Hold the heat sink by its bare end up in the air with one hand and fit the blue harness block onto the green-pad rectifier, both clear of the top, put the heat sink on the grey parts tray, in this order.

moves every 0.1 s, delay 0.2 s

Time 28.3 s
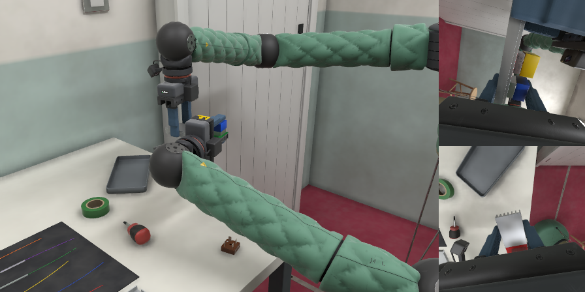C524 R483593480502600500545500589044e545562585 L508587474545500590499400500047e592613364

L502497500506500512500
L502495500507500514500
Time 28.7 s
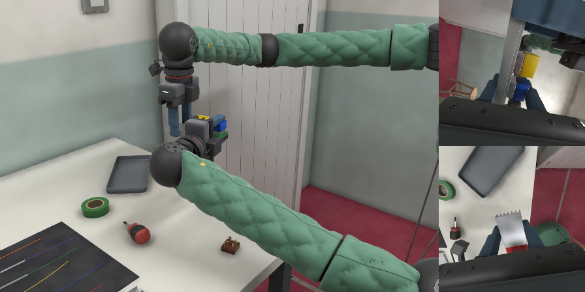C524 R482592481498600501545500589044e545561586 L508587474544500590503400499046e592614365

L501502500494500488500
L501503500493500485500
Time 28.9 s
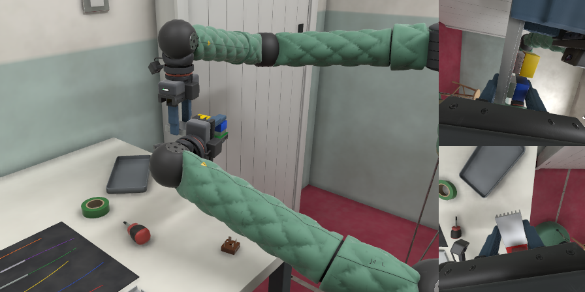C524 R482591481499600501545500589044e545561585 L508587474544500590505400497047e592614365

L501502500497500494500
R501495499501501502490 L501500500503500505500
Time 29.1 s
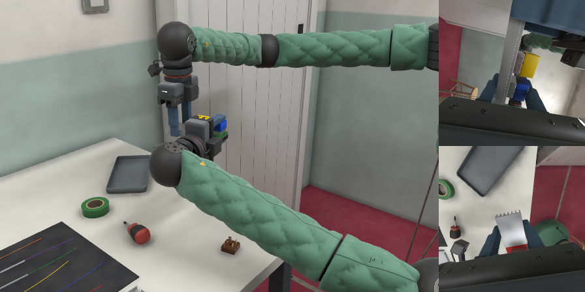C524 R482593481501600499546500589044e545562586 L508587474545500589499400501047e591613364

R501495499500501501490 L502498500506500513500
R502497499500500500490 L502496500507500514500
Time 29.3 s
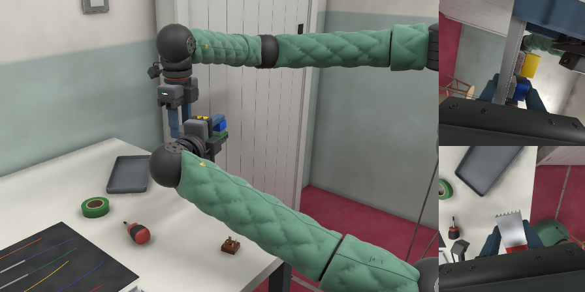C524 R482594481501600500546500589043e545562585 L508587474545500589496400502047e591613364

L501496500503500505500
L501498500498500496500
